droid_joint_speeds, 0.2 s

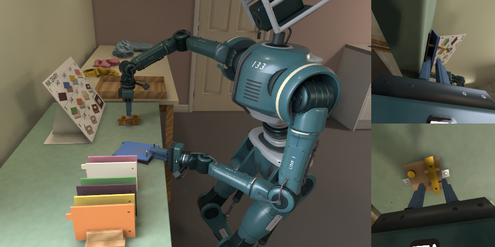R joints 102 59 -122 84 -81 68 -150, 492 -403 63, 1 0 -100, 15 99 0, 40. L joints 3 10 -54 95 -84 -21 2, 428 -92 22, 83 -55 0, 0 0 100, 13. Torso joints 397. Base. Camera 572 801 604, -26 -86 -45, -96 26 5

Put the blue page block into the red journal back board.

[0.00, 0.00, 0.00, 0.00, 0.00, 0.00, 0.00, 0.63, -0.18, 0.23, 0.00, 0.37, 0.13, -0.08, -0.32, 0.80, 0.000, 0.000, 0.000, 0.00]
